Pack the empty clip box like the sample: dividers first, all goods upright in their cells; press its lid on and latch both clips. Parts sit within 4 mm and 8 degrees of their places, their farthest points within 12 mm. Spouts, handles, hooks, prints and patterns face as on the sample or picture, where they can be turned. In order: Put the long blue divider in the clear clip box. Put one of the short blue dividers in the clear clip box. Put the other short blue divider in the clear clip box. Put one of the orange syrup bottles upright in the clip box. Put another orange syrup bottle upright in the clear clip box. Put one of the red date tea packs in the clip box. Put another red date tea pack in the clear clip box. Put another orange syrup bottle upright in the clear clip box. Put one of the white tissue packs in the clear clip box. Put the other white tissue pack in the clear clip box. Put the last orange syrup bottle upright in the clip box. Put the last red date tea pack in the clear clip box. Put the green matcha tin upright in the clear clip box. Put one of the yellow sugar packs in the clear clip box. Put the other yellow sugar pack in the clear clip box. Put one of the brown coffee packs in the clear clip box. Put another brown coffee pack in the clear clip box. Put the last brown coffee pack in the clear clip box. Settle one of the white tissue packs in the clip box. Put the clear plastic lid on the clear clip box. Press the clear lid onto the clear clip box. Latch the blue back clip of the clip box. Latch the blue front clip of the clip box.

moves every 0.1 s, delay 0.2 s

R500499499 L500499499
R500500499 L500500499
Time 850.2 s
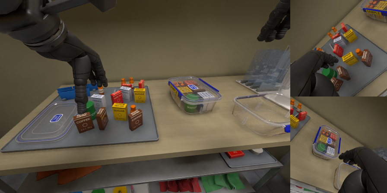C532 R559506299500600500506500600096t515488623i521606624m504606625r487607622l472604602e608506240 L467535308500600500494500400096t515512623i521394624m504394625r487393622l472396602e393514265 E503516

Re501499500 Le499498500
Re503496498 Le498496499
R499499499e504493496 L499499499e498493497
R499500499e505491495 L499500499e497491497
Re506490495 Le497489496
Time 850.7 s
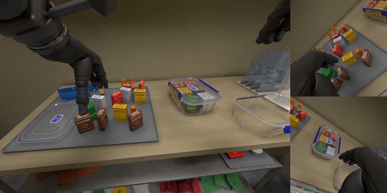C531 R559508301500600500506500600096t515488623i521606624m504606625r487607622l472604602e609507240 L467537310500600500494500400096t515512623i521394624m504394625r487393622l472396602e393514266 E503516

Re507488493 Le497486495
Re507486492 L500501500e497485495
Re507485492 Le497484495
Re507484492 Le497483495
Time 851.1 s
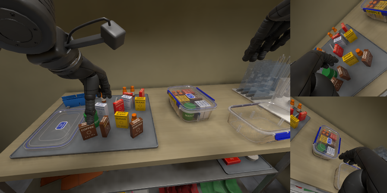C529 R559517306500600500506500600096t515488623i521606624m504606625r487607622l472604602e611511243 L468546315500600500494500400096t515512623i521394624m504394625r487393622l472396602e392518270 E503516

Re507484492 Le497483495
Re506483492 Le497482495
Re506483492 Le498482495
R500499499e505484492 L499499499e498483496
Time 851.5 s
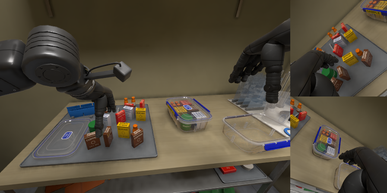C525 R560529314500600500506500600096t515488623i521606624m504606625r487607622l472604602e614517247 L468559323500600500494500400096t515512623i521394624m504394625r487393622l472396602e391524275 E503516

Re505485493 L499499498e498484496
Re504486494 Le499486497
Re504487495 Le499487497
Re503489496 L500498499e500489498
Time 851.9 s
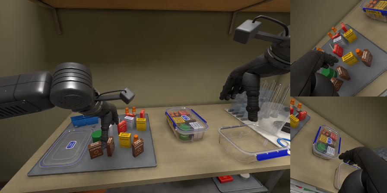C523 R560540320500600500506500600096t515488623i521606624m504606625r487607622l472604602e616522251 L468570329500600500494500400096t515512623i521394624m504394625r487393622l472396602e391529280 E503516

R500498498e502490497 Le500490498
Re502493497
R500497498
R500498499
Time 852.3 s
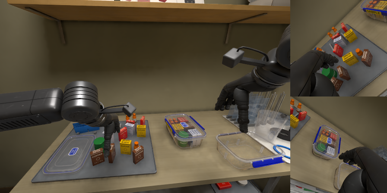C521 R560547324500600500506500600096t515488623i521606624m504606625r487607622l472604602e618526253 L469577333500600500494500400096t515512623i521394624m504394625r487393622l472396602e391532283 E503516

hold
hold
hold
hold
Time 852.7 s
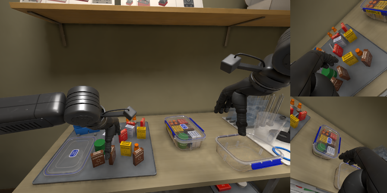C521 R561548324500600500506500600096t515488623i521606624m504606625r487607622l472604602e618526253 L469578333500600500494500400096t515512623i521394624m504394625r487393622l472396602e391533283 E503516

B501500499
B506496493
B515490480
B527482465
B538474452
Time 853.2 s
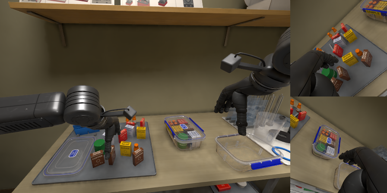C521 R561548324500600500506500600096t515488623i521606624m504606625r487607622l472604602e620526254 L469577333500600500494500400096t515512623i521394624m504394625r487393622l472396602e394533286 E503516

B547467442
B551464435
B554461429
B554461429
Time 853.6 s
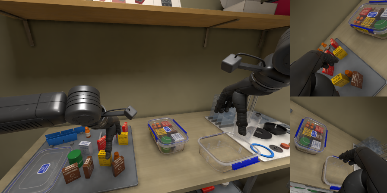C521 R561548324500600500506500600096t515488623i521606624m504606625r487607622l472604602e622527253 L469578333500600500494500400096t515512623i521394624m504394625r487393622l472396602e396533289 E503516

B552463433
R500498497 B547467439
B540472448
B530479460
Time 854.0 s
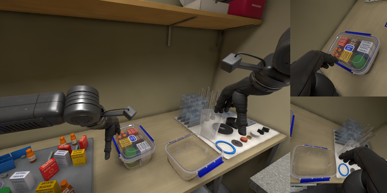C521 R560548324500600500506500600096t515488623i521606624m504606625r487607622l472604602e620526252 L469577333500600500494500400096t515512623i521394624m504394625r487393622l472396602e394533287 E503516

B520487475
B509494489
hold
hold
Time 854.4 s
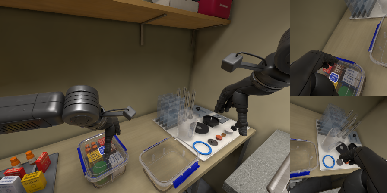C521 R560548323499600500506500600096t515488623i521606624m504606625r487607622l472604602e616526252 L468577332500600500494500400096t515512623i521394624m504394625r487393622l472396602e390532282 E503516

hold
hold
hold
hold
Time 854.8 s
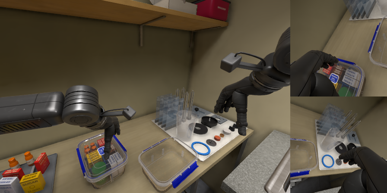C521 R561548324500600500506500600096t515488623i521606624m504606625r487607622l472604602e618526254 L469577333500600500494500400096t515512623i521394624m504394625r487393622l472396602e392533284 E503516

hold
hold
E502502
R500499499 E519517
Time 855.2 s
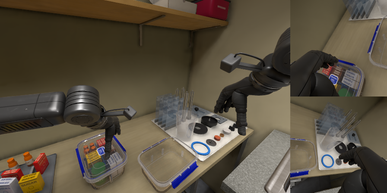C521 R560548324500600500506500600096t515488623i521606624m504606625r487607622l472604602e618526253 L469577333500600500494500400096t515512623i521394624m504394625r487393622l472396602e391533283 E503516

E548543
E581571
E602590
E601589
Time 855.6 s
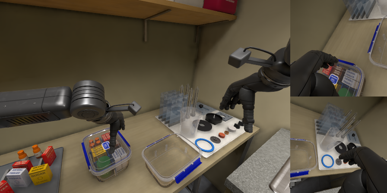C526 R570546318500600500516500599096t515488623i521606624m504606625r487607622l472604602e620524242 L480575336500600500484500401096t515512623i521394624m504394625r487393622l472396602e398530294 E509521

E578569
hold
hold
hold
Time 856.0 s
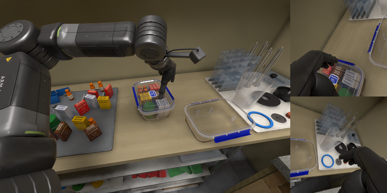C545 R601537286500600500552500585096t515488623i521606624m504606625r487607622l472604602e618515197 L524567337500600500448500415096t515512623i521394624m504394625r487393622l472396602e432522329 E531541

hold
hold
hold
hold
hold
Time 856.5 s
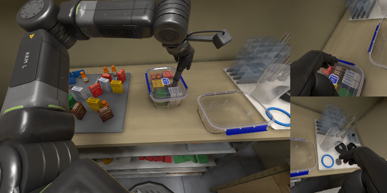C547 R603536282500600500556500583096t515488623i521606624m504606625r487607622l472604602e617515192 L529566336500600500444500417096t515512623i521394624m504394625r487393622l472396602e437521332 E534543

R497500500500499501500
R493502501501498504500
R488505503502496507500
R484507504502495510500e502504498
R479508505503494513500e502504497
R474507506504493516500e502505496
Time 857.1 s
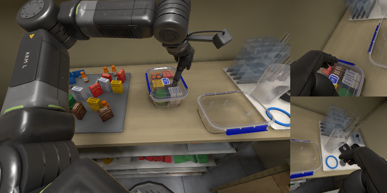C547 R600538283492600501552503585096t515488623i521606624m504606625r487607622l472604602e618516192 L529566336500600500444500417096t515512623i521394624m504394625r487393622l472396602e437521332 E534543

R469507506505492520500e504509495
R466505506506492523500e504510495
R462500506507493527500e505511493
R460494506508494531500e505512494
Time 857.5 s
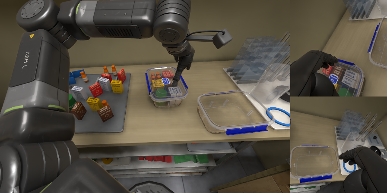C547 R588541286468595505542509590096t515488623i521606624m504606625r487607622l472604602e619518190 L529566336500600500444500417096t515512623i521394624m504394625r487393622l472396602e437521332 E534543

R460486506509496534500e505513493
R462477506510498537500e504512492
R466468506510500540500e504513491
R474459506510502543500e504513490
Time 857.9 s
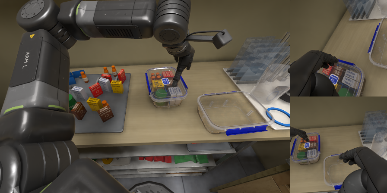C547 R572536289432572512531514594096t515488623i521606624m504606625r487607622l472604602e620523188 L529566336500600500444500417096t515512623i521394624m504394625r487393622l472396602e437521332 E534543

R484452506510505546500e504515490
R496447506509508548500e504516490
R510445507507511550500e504517489
R525446508505514552500e503516489
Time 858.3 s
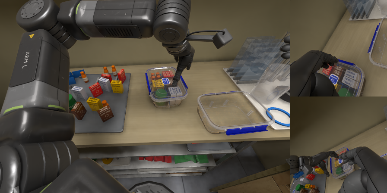C547 R564518292405522523527518595096t515488623i521606624m504606625r487607622l472604602e622527185 L529566336500600500444500417096t515512623i521394624m504394625r487393622l472396602e437521332 E534543

R540452509503516552500e502514489
R554461510500519553500e502515488
R566474510498521553500e501513487
R577489509495523555500
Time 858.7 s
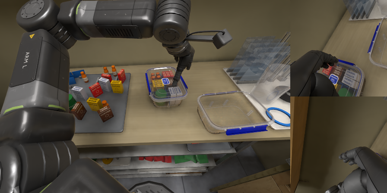C547 R578497296419459541529533590096t515488623i521606624m504606625r487607622l472604602e623533181 L529566336500600500444500417096t515512623i521394624m504394625r487393622l472396602e437521332 E534543

R585506507491524555500
R588522503488523556500
R587537498487523557500e499510490
R583551493486523558500e500513492
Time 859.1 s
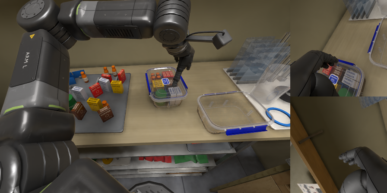C547 R611497300479426563521560577096t515488623i521606624m504606625r487607622l472604602e623538176 L529566336500600500444500417096t515512623i521394624m504394625r487393622l472396602e437521332 E534543

R578563488485523560500e500512493
R569571483486522561500e500509495
R557575478488522562500e501510497
R545577473489523563500
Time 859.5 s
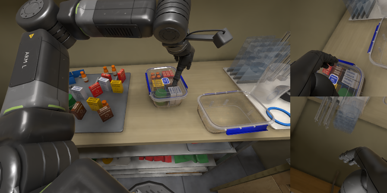C547 R644519296550450571487577563096t515488623i521606624m504606625r487607622l472604602e622542173 L528565336500600500444500417096t515512623i521394624m504394625r487393622l472396602e436521332 E534543

R531573470490524561500
R518568468491524559500
R506562468492524557500
R496554469492523555500e501508501 Le501500500
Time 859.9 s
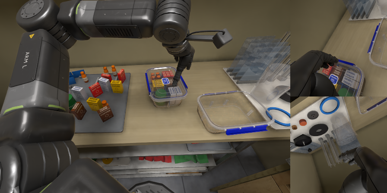C547 R659551284584516551450559564096t515488623i521606624m504606625r487607622l472604602e622545172 L529566336500600500444500417096t515512623i521394624m504394625r487393622l472396602e436521332 E534543

R489544471493521551500e501509502
R483536474493520547500
R480527476493518542500
R478520478492516539500
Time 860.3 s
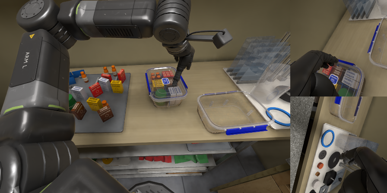C547 R656571272564572525441526576096t515488623i521606624m504606625r487607622l472604602e623548172 L529566336500600500444500417096t515512623i521394624m504394625r487393622l472396602e436521332 E534543

R479513481492514534500
R480508484493512530500
R481504486494510526500
R484501488495507521500e500506501
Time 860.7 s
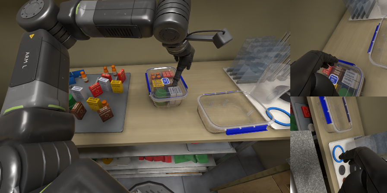C547 R647579264527596508449508585096t515488623i521606624m504606625r487607622l472604602e623549172 L528565336500600500444500417096t515512623i521394624m504394625r487393622l472396602e436521332 E534543

R487499491496505516500
R490499493496504513500
R493498496498503509500
hold
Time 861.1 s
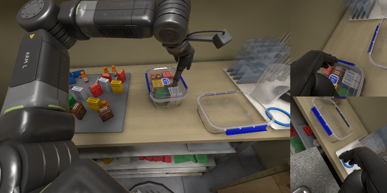C547 R641580260504600501455501589096t515488623i521606624m504606625r487607622l472604602e623550172 L529566336500600500444500417096t515512623i521394624m504394625r487393622l472396602e436521332 E534543

R498498499500501501500
hold
hold
hold
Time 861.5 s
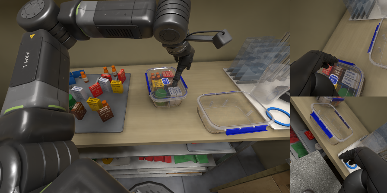C547 R640580260500600500456500590096t515488623i521606624m504606625r487607622l472604602e623551172 L529566336500600500444500417096t515512623i521394624m504394625r487393622l472396602e436521332 E534543

hold
hold
R497497500
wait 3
L493500511500499500500t500498501i500502501m500502500r500502500l500501501
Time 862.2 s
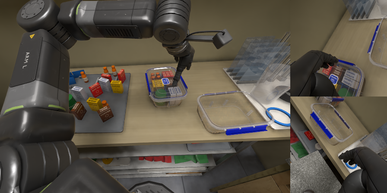C547 R640579260500600500456500590096t515488623i521606624m504606625r487607622l472604602e623550172 L529566336500600500444500417096t515512623i521394624m504394625r487393622l472396602e437521332 E534543

L487502522500497500500t500493501i500507501m500508500r500508500l500505503
L481503531500496500500t500489501i500511501m500512500r500512500l500508504
L480503533500496500500t500487500i500513500m500512500r500512500l500508504
L475503539500495500500t500488500i500511500m500512500r500512500l501508504
L470503546500493500500t500488500i500511500m500512500r500512500l501507503e476510496
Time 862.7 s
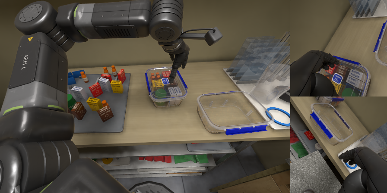C547 R640579260500600500456500590096t515488623i521606624m504606625r487607622l472604602e623550172 L524567344500600500447500415084t515503624i521404626m504403625r488403622l472402606e431525332 E534543

L463505553500492499500t500486500i500512500m500512500r500512500l501510502
L459505556501492499500t500487500i500512500m500512500r500512500l500512501
L456507556501491500500t500489500i500512500m500512500r500512500l500511500
L454507554500491500500t500491500i500512500m500512500r500512500l499510500
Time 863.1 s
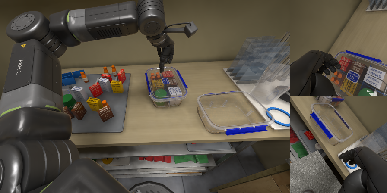C547 R640579260500600500456500590096t515488623i521606624m504606625r487607622l472604602e623550172 L513568362500600499455500411054t515487624i521419625m504418625r488418622l473413610e421530331 E534543

L452507552500491500500t500491500i500512500m500512500r500512500l500511500e480510493
L449507550500491500500t500491500i500506500m500507500r500505500l500511500e480509492
L447506546501490500500t500492500i500506500m500505500r500505500l500509500e482508492
L444508543501490500500t500497500m500504500r500504500e483512493
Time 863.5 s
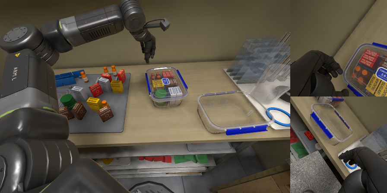C547 R640579260500600500456500590096t515488623i521606624m504606625r487607622l472604602e623550172 L496572383500600499465499406027t515476624i521434626m504433625r488433622l472428609e414534328 E534543

L442508540501490500500t500501500i500501500m500501500e484511493
L440508538501490500500t500494498i500504499m500503499e484510492
L437508534500490500500t500498500i500501500m500501500e485509492
L435509530500490500500t500496499i500503499e485509491
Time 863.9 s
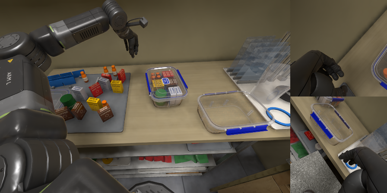C547 R640579260500600500456500590096t515488623i521606624m504606625r487607622l472604602e623550172 L475575399500600499478500403019t515471624i521437626m504437625r488437622l472435609e408538325 E534543

L434509525500490500500t501492498i500505498m500503499e485509491
L433509522501490500500t500501501i500499500m500499500e485508490
L431509517501490501500i500497501m500499500
L430509513501490501500
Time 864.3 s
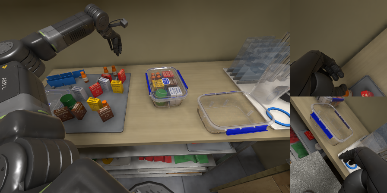C547 R640579260500600500456500590096t515488623i521606624m504606625r487607622l472604602e623550172 L451578410501600499490499400008t516464623i521442624m504439625r488437622l472435609e403541322 E534543

L430509509500490500500
L429509505500490500500
L430509501500490500500
L430509497501491501500
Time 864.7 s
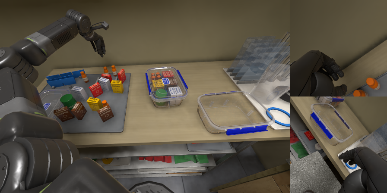C547 R640579260500600500456500590096t515488623i521606624m504606625r487607622l472604602e623550172 L425582416501600499503499400016t515469625i521438625m504438625r488437622l472435609e397545318 E534543

L430509494501491500500
L429509491500491500500
L431508488500491500500
L432508486500492501500
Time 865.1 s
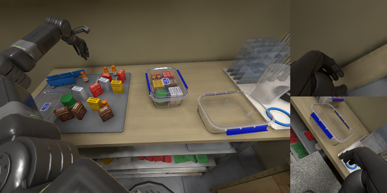C547 R640579260500600500456500590096t515488623i521606624m504606625r487607622l472604602e623550172 L398586415501600500515500401016t515469625i521438625m504438625r488437622l472435609e392548313 E534543

L435509484500492501500
L440513484500493501500
L457522487500495500500
L476531492
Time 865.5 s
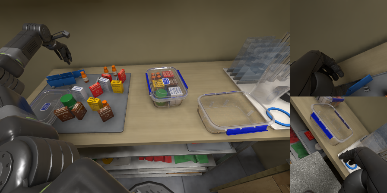C547 R640579260500600500456500590096t515488623i521606624m504606625r487607622l472604602e623550172 L373590410501600500526499403016t515469625i521438625m504438625r488437622l472435609e389550309 E534543

L493530497
L499523499500499501500
L501510500
hold
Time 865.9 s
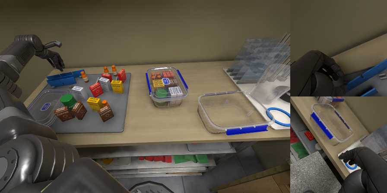C547 R640579260500600500456500590096t515488623i521606624m504606625r487607622l472604602e623550172 L364601407501600499529499404016t515469625i521438625m504438625r488437622l472435609e388552308 E534543

L501499500
hold
hold
hold
hold
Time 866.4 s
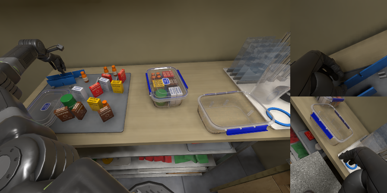C547 R640579260500600500456500590096t515488623i521606624m504606625r487607622l472604602e623550172 L364603407500600500530500404016t515469625i521438625m504438625r488437622l472435609e388552308 E534543

L502497499
hold
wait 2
L501502500
L502506501501500500500
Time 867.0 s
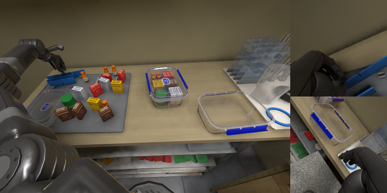C547 R640579260500600500456500590096t515488623i521606624m504606625r487607622l472604602e623550172 L364602407500600500530500404016t515469625i521438625m504438625r488437622l472435609e387552308 E534543

L502511501
L502514500
L501513500
L501510500
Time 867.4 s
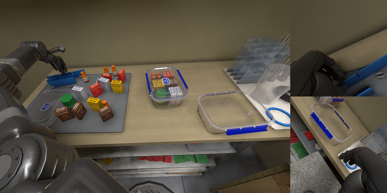C547 R640579260500600500456500590096t515488623i521606624m504606625r487607622l472604602e623550172 L365606408500600500530500404016t515469625i521438625m504438625r488437622l472435609e388552308 E534543

L501505500
hold
hold
hold
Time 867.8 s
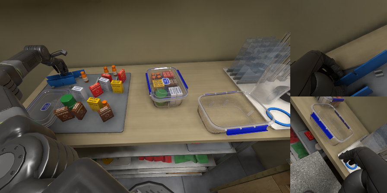C547 R640579260500600500456500590096t515488623i521606624m504606625r487607622l472604602e623550172 L365609408500600500529500404016t515469625i521438625m504438625r488437622l472435609e388553309 E534543

Lt501488498i500506500r500506500
hold
Li500507499
Li500506498r500502500
Lt500496500i500508498r500502500
Li500509497r500501500
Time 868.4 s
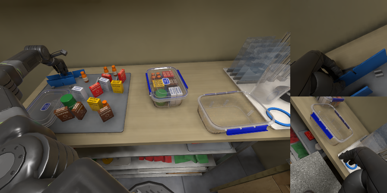C547 R640579260500600500456500590096t515488623i521606624m504606625r487607622l472604602e623550172 L365609408500600500529500404003t516459623i521443625m504438625r488443622l472435609e388553309 E534543

Lt500495499i499509497
Li499511496
Li498511496
Li499512495
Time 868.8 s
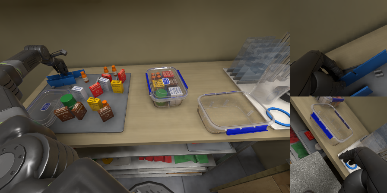C547 R640579260500600500456500590096t515488623i521606624m504606625r487607622l472604602e623550172 L365609408500600500530500404003t516460625i521446625m504438625r488444622l472435609e388553309 E534543

hold
hold
L501493499
L501484499
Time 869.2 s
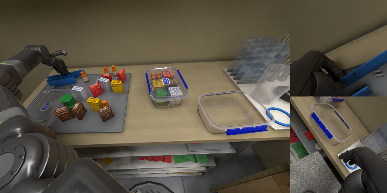C547 R640579260500600500456500590096t515488623i521606624m504606625r487607622l472604602e623550172 L365609408500600500530500404003t516461625i521448625m504438625r488444622l472435609e388553309 E534543

L501470500
L501460500
L501452499
L505449500
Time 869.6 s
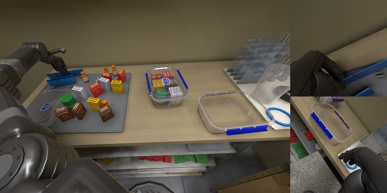C547 R640579260500600500456500590096t515488623i521606624m504606625r487607622l472604602e623550172 L365602408500600500530500404003t515462625i521449624m504438625r487443622l472435609e387552308 E534543

L521456503500501500500
L541465508
L560479511500502500500
L572489512
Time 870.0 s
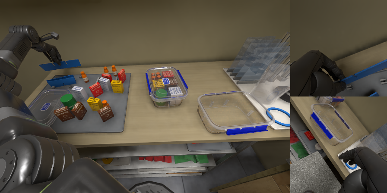C547 R640579260500600500456500590096t515488623i521606624m504606625r487607622l472604602e623550172 L369586409500600501529500404003t515462625i521449624m504438625r487443622l472435609e389550309 E534543

L577496511499502500500
L577497509
L578497507500502500500e515493517
L578498504500502500500e516492517
